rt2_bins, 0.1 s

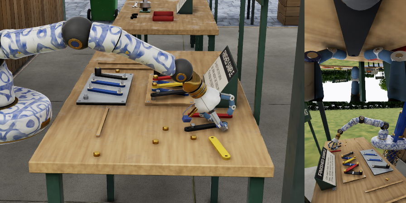R 789 218 874, 49 44 -75, -30 90 33, 41, tips 0 -28 132, 25 14 133, -25 14 133. Base. Camera 1043 -1329 1491, -29 90 -34, 95 31 0

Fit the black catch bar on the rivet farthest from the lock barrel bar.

0 128 128 128 128 128 128 188 128 131 129 126 126 128 130 127 128 128 128 128
